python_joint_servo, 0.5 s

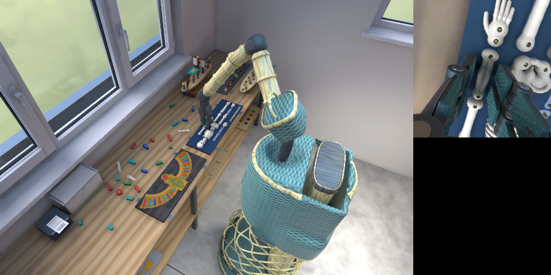R joints 146 31 -6 115 -39 -37 107, 606 -444 28, -9 1 -100, -99 9 9, 27. Torso joints 523. Base. Camera 63 809 1348, 27 -63 -73, -91 -41 1
arm.servo_j([2.545, 0.534, -0.108, 2.003, -0.687, -0.643, 1.864])
arm.gripper.move(0.027)
torso.move(0.523)
base.move(0.000, 0.000, 0.000)

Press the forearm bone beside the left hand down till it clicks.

arm.servo_j([2.574, 0.534, -0.116, 2.010, -0.679, -0.655, 1.855])
arm.gripper.move(0.022)
